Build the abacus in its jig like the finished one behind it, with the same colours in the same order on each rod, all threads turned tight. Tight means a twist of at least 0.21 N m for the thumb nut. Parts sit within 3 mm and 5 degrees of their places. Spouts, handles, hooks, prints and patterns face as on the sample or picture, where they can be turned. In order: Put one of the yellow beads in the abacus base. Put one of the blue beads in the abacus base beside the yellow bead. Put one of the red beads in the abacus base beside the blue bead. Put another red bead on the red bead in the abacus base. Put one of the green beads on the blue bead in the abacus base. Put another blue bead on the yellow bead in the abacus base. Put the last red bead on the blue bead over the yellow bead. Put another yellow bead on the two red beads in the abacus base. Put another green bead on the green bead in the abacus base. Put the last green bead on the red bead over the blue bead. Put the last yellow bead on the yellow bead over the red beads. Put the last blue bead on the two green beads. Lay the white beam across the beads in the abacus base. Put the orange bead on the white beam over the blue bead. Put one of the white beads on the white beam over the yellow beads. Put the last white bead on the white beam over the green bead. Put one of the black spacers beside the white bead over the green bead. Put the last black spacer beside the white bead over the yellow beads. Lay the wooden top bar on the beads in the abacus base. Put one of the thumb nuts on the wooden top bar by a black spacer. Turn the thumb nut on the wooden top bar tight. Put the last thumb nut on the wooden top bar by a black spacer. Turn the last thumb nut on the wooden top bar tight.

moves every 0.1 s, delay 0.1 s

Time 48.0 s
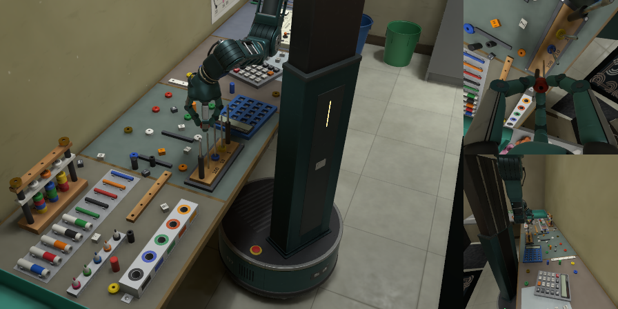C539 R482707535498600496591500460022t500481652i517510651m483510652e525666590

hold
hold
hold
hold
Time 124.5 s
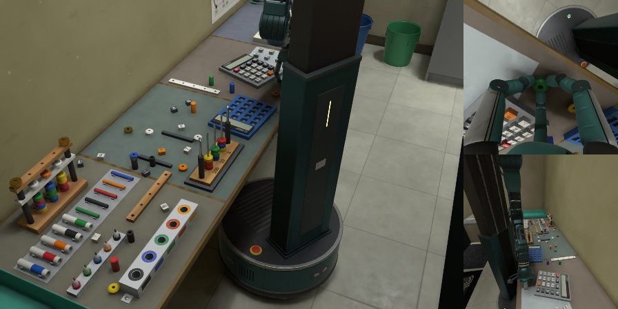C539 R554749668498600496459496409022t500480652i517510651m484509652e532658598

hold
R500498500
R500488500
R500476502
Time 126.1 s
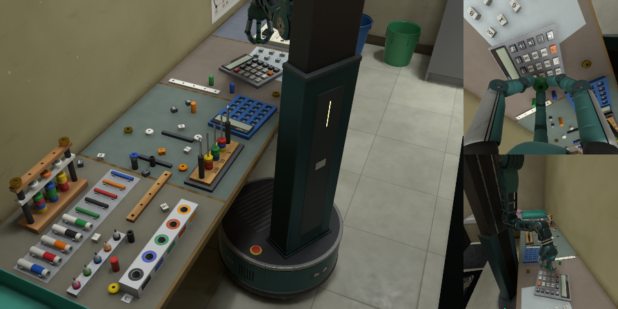C539 R519710684500600501505501400022t500480652i517510651m484509652e550660608

R452488478502482501500
R455490476501481500500
R456492475501481500500
R457493475500481500500
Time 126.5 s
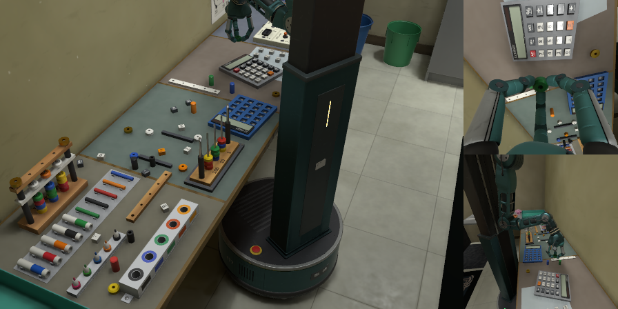C539 R500705675500600504531504405022t500480652i517510651m484509652e554661614

R457494475500481500500
R458494476500481500500
R459495476500481500500
R460495477500482500500
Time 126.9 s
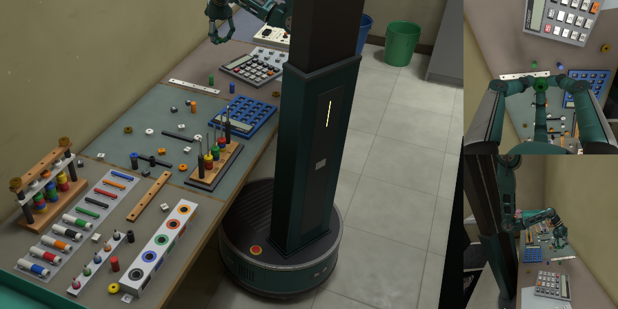C539 R483702665499600505555504417022t500480652i517510651m484509652e550662621

R465496480500484500500
R473496485499487500500
R485498491
hold
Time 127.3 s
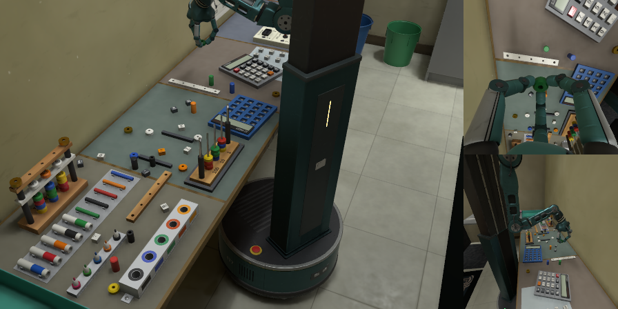C539 R470701657499600505572504430022t500480652i517510651m484509652e543663624

hold
hold
hold
R500500500500499500500
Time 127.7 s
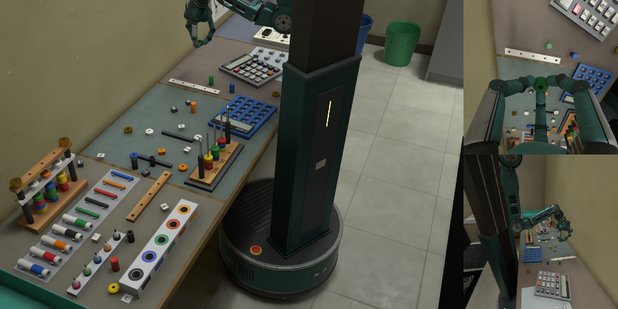C539 R469701657499600504572504430022t500480652i517510651m484509652e543663624

B498500495
B494500487
B489500475
B485500465
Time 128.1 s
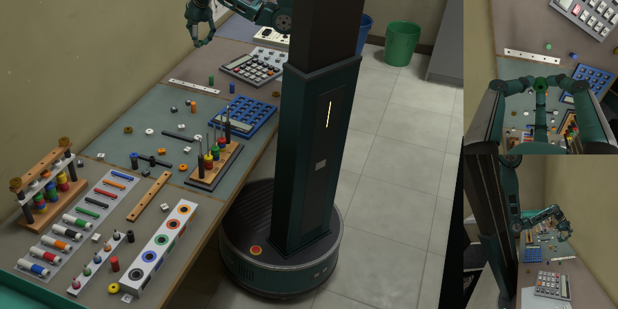C539 R471701657499600504571503430022t500480652i517510651m484509652e545663623

R502499499t500513494i485490492m515491492 B481501456
B477501448
R500500500500501500500 B473501440
R500500500 B469502433
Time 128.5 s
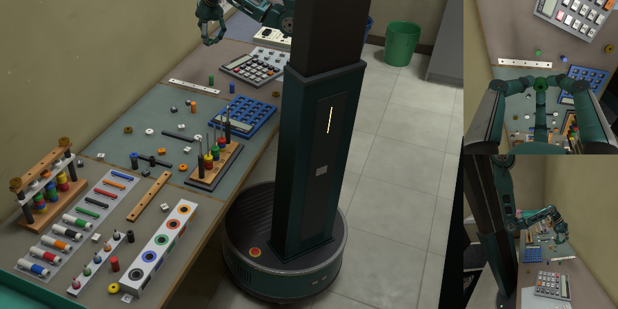C539 R483701660500600504561504421022t500480652i517510651m484509652e552663616

B467502426
B465503422
B464503419
R500500500 B462503416
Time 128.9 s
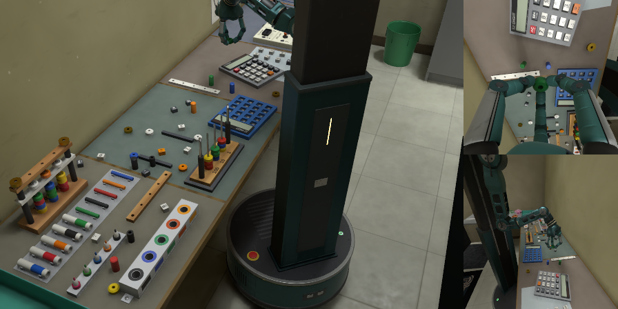C539 R502701662501600504542503409022t500480652i517510651m484509652e560663604

B462503416
B461503414
B462503415
B463503418
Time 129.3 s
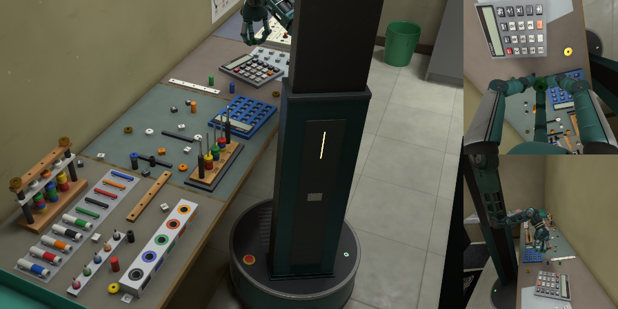C539 R524701659501600504519503402022t500480652i517510651m484509652e567663588

B465503422
Ri485490492m515490491 B466503427
Ri485490492m515490491 B469502433
Ri486490492m515490491 B472502440
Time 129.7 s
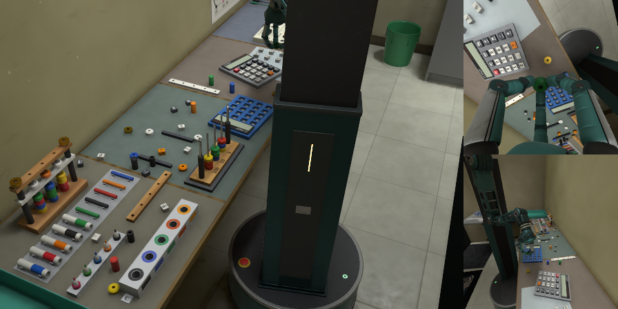C539 R543701651502600503497504400022t500480652i517510651m484509652e569663573

B476502447
B479502454
Ri485490492m515490492 B484501464
R499500501i486490492m515490492 B488501474
